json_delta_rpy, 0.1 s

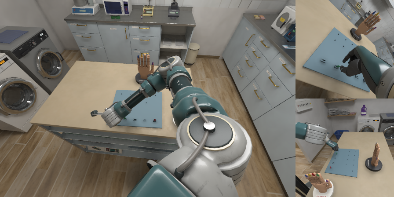R 460 -219 71, 2 -6 -100, 58 -81 6, 4, tips 15 33 124, 16 61 125, 7 43 74, -10 40 66, -21 39 60. Base. Camera 104 -59 717, 41 -44 -80, -73 -68 0

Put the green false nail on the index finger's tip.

{"arm": {"position": {"x": 0.3, "y": -0.3, "z": -2.6}}}
